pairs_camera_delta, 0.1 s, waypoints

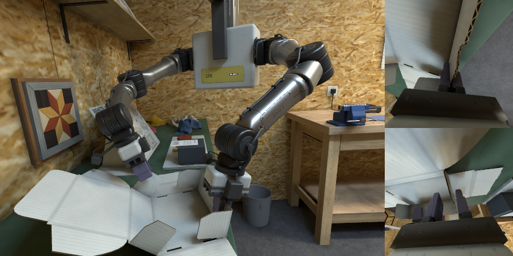R -140 129 607, 39 88 29, -25 -20 95, 30. L 66 198 498, -18 97 16, 95 13 28, 2. Base. Camera 343, -6 -97 -22

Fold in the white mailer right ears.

R: position x=+20 y=+45 z=+16 rotation rx=-0.6 ry=+0.0 rz=+0.4 grip=-1 | L: position x=-7 y=+0 z=-1 rotation rx=+2.8 ry=+2.2 rz=-10.5 grip=-2 | base forward=+0 left=+1 turn_left=+0.0
